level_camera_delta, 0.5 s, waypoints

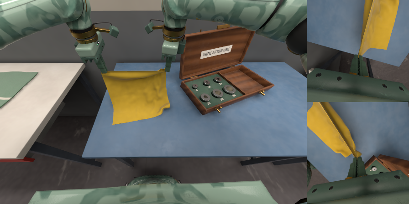R 61 257 376, -1 100 8, 24 -7 97, 2. L -205 256 364, 0 100 9, 4 8 -100, 2. Base. Camera 443, 0 80 60, 100 0 0

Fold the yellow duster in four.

R500554577491500500498 L496552576491499500498 B500501500
